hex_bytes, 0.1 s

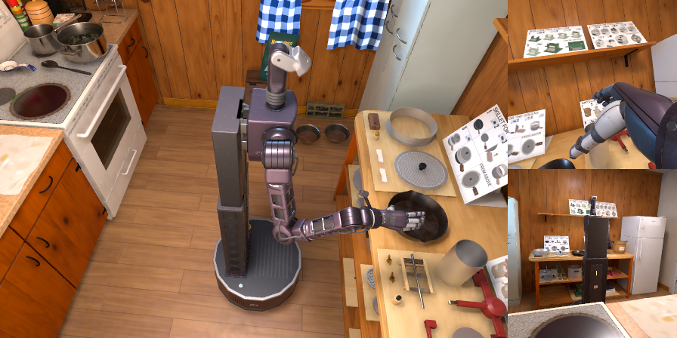R 502 963 617, 72 44 53, 69 -42 -59, 81, tips 13 -10 103, 18 89 104, 3 90 105, -11 90 102, -24 88 86. Base. Camera 1352, 0 77 64, 100 0 0

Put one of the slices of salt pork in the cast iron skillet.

7F37EF8108127E07FF000800800800800800800800800800800800800800800800800800800
